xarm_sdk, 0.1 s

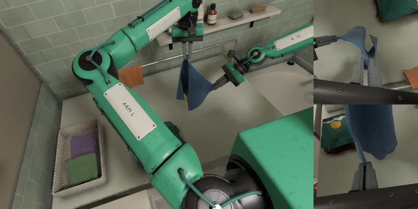R 548 -51 212, 11 78 -62, 99 -13 1, 3. L 588 71 396, -1 0 -100, 42 91 0, 9. Base. Camera 4 320 820, 66 -10 -74, -29 -95 -13
right.set_servo_cartesian([547.8, -50.9, 211.8, 178.7, -51.7, 83.6])
right.set_gripper_position(22)
left.set_servo_cartesian([587.9, 70.5, 395.8, -179.9, -0.6, 155.4])
left.set_gripper_position(67)
base.move(0.0, 0.0, 0.0)

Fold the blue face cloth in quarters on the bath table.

right.set_servo_cartesian([544.8, -80.3, 223.3, 179.2, -44.0, 84.7])
right.set_gripper_position(21)
left.set_servo_cartesian([578.3, 68.0, 384.4, -179.9, -0.7, 158.9])
left.set_gripper_position(46)
